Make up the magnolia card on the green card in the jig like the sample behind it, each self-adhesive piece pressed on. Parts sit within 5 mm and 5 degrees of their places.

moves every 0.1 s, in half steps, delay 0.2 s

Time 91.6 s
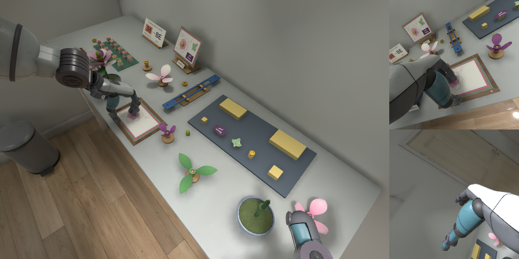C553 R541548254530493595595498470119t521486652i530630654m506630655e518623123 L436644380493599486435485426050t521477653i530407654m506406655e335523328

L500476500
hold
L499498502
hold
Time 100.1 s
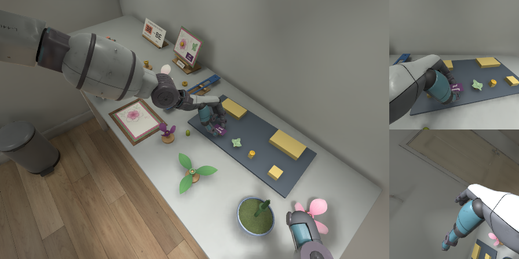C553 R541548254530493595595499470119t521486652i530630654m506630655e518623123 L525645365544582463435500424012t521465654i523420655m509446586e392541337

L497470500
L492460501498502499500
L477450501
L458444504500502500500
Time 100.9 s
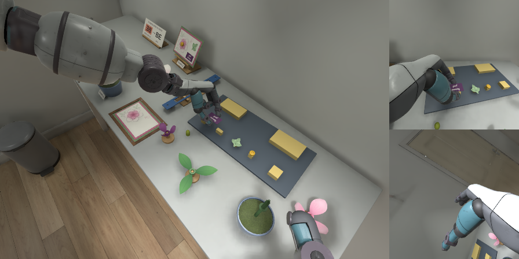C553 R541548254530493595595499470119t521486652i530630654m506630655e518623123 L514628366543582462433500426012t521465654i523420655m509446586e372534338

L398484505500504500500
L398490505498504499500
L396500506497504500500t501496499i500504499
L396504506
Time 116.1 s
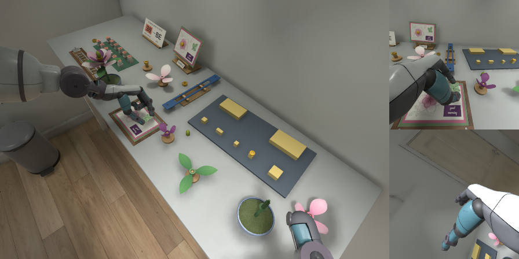C553 R541548254530493595595499470119t521486652i530630654m506630655e518623123 L456645376546582467442500419015t522466653i523416655m509445586e323554325

L500514500
L499508502
L500504500500502500500t500498499
L498502499t500499500i500501500
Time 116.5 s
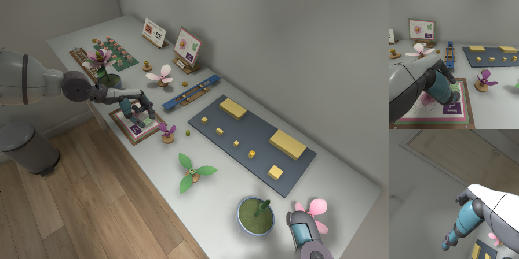C553 R541548254530493595595499470119t521486652i530630654m506630655e518623123 L457648376546582467442500419015t522466653i523416655m509445586e325553326

Lt500501500i500499500
hold
Lt500501500i500499500
Lt500501500i500499500
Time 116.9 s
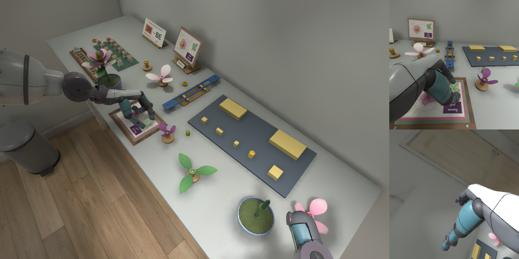C553 R541548254530493595595499470119t521486652i530630654m506630655e518623123 L456649375546582466441500419016t522467653i523416655m509445586e325553326

Lt500503500i499497500
Lt500504500i499496500
Lt500504500m500500503
Lm500501504
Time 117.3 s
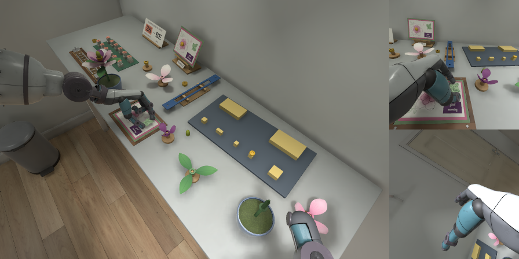C553 R541548254530493595595499470119t521486652i530630654m506630655e518623123 L456649375546582466441500419019t521469653i522413655m509445586e325553326

Lm500501504
Lt500501500m500500503
Lm500500503
hold
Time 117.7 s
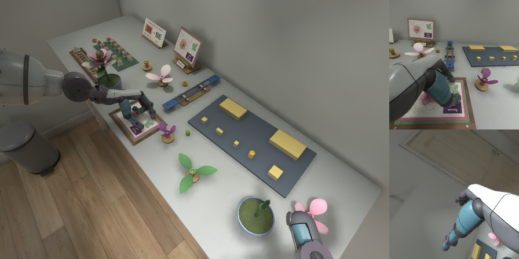C553 R541548254530493595595499470119t521486652i530630654m506630655e518623123 L456649375546582466441500419023t521472653i522411655m509446590e325553326

Lm500499502
Lm500499501
L500492500494500505500
L497482498486500509500
L493480490481500513500
L487488481481502516500
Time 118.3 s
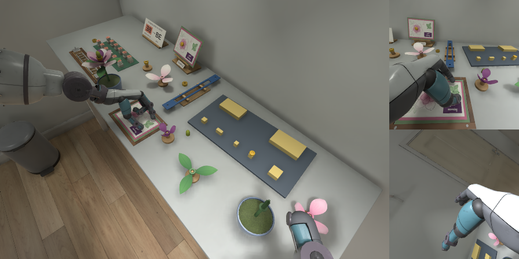C553 R541548254530493595595499470119t521486652i530630654m506630655e518623123 L456648375544582464441496419024t521473653i522411655m509446593e325553326

L486500478486502512500
L487510481490502507500
L491512489
L495510496
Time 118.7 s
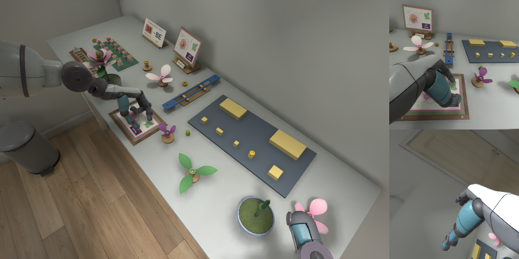C553 R541548254530493595595499470119t521486652i530630654m506630655e518623123 L453646371537581454442481421024t521473653i522411655m509446593e324554326

L498508499
L500506500
L500506500
L500508500
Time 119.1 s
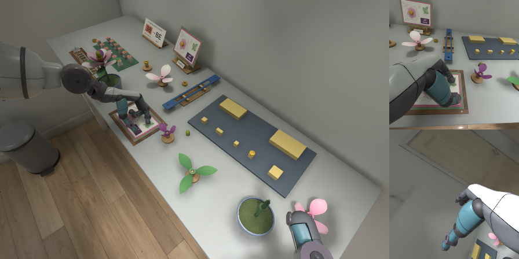C553 R541548254530493595595499470119t521486652i530630654m506630655e518623123 L452648370536580453441480422024t521473653i522411655m509446593e325553326

hold
hold
L501490498500498500500t500499500i500501500
L504472498501494498500t500496500i500504500
L514452498502492497500t500495500i500505500
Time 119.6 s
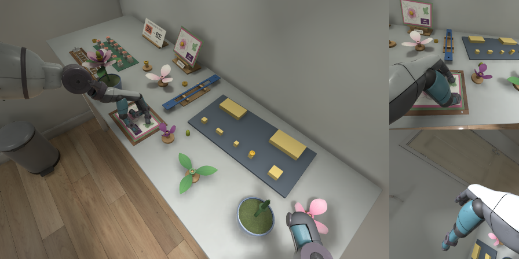C553 R541548254530493595595499470119t521486652i530630654m506630655e518623123 L452648370536581453441481421023t521473653i522412655m509446593e324554326

L526438492503490500500i500505500
L547432482503486500500
L568432475504484498500t501491498i502510498m500500498
L583442471506484499500t500498500i500501500m500500501
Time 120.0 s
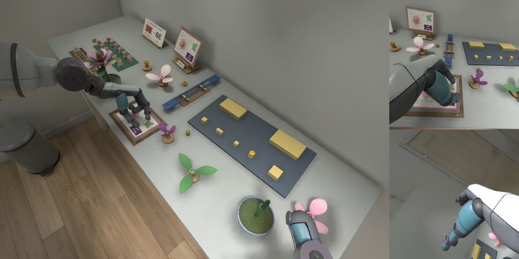C553 R541548254530493595595498470119t521486652i530630654m506630655e518623123 L456637369540581457447483417016t521468653i523417655m509446593e321555324

L590454469506484499500t500496499i500504499m500500499
L596464466504484498500t499503501i499495501m500500501
L596472466504484498500
L599480466504482498500e590460529
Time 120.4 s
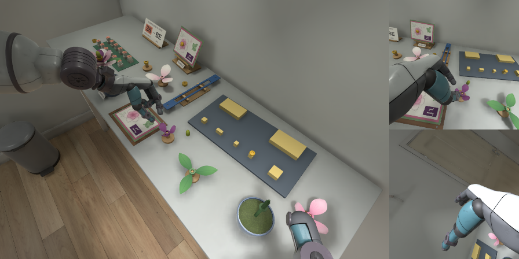C553 R541548254530493595595499470119t521486652i530630654m506630655e518623124 L474626364546582465457486411010t522464652i523421654m509446592e332549329

L600486464504482498500e596466528
L600492464506482499500
L601494467506482499500
L602500465504482498500
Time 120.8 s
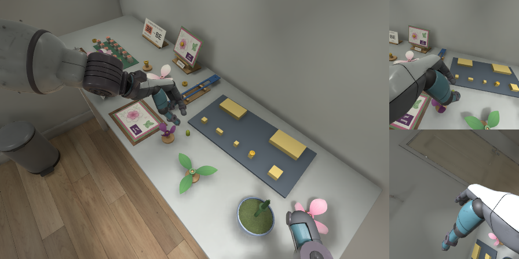C553 R541548254530493595595499470119t521486652i530630654m506630655e518623124 L495622357551582474468490406014t521466653i523418655m509446593e352540336

L602508465504482498500
L602512465506482499500e632470502
L599516466506482499500e635474494
L598522467506484499500e633490488
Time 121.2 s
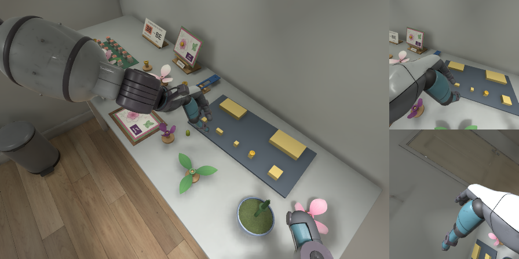C553 R541548254530493595595499470119t521486652i530630654m506630655e518623124 L517622350554582483481493402014t521466653i523418655m509446593e379534338

L595530468506484499500e630502481
L588536470506484499500e621510477
L576544474506484499500
L557548480504486498500
